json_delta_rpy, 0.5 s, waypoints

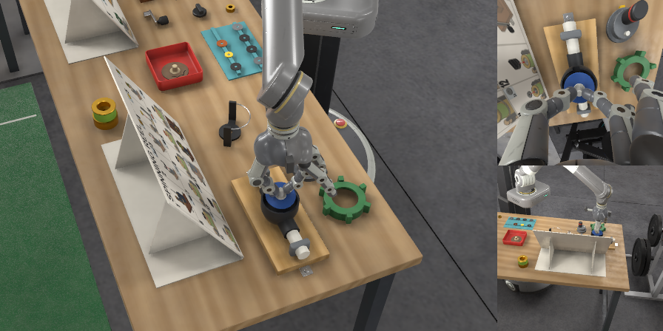R 693 4 119, -1 5 -100, -33 94 5, 7, tips 0 -17 175, 30 95 176, 0 12 177, -30 99 175. Camera 1629 29 1272, -65 -7 -76, -14 99 3

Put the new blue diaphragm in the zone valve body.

{"arm": {"position": {"x": -2.8, "y": -0.4, "z": -6.0}, "rotation": {"roll": 3.5, "pitch": -9.0, "yaw": -0.3}, "grip": 0.00, "thumb": {"thumb_x": 0.0, "thumb_y": 10.2, "thumb_z": -3.8}, "index": {"index_x": 0.0, "index_y": -0.4, "index_z": 0.2}, "middle": {"middle_x": 0.0, "middle_y": -15.1, "middle_z": -7.1}, "ring": {"ring_x": 0.0, "ring_y": -0.2, "ring_z": 0.1}}}
